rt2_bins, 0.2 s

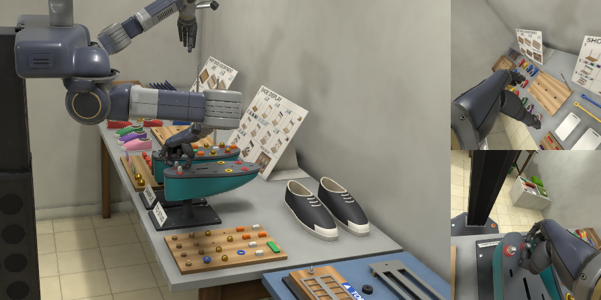R 347 13 152, -4 4 -100, -78 62 6, 9, tips 17 29 107, 19 63 108, 7 44 63, -9 42 57, -22 42 52. L 539 559 428, -1 0 -100, -34 -94 0, 96, tips 15 12 123, 21 -106 124, 4 -106 125, -13 -107 122, -28 -104 102. Base. Camera -42 -1451 753, 33 88 -33, 94 -33 6

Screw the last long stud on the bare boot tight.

0 127 128 128 126 129 201 226 128 128 127 128 128 128 128 128 128 128 128 128 128 128 128 128 128 128 128 128 128 0 128 128 128 128 128 128 128 128 128 128 128 128 128 128 128 128 128 128
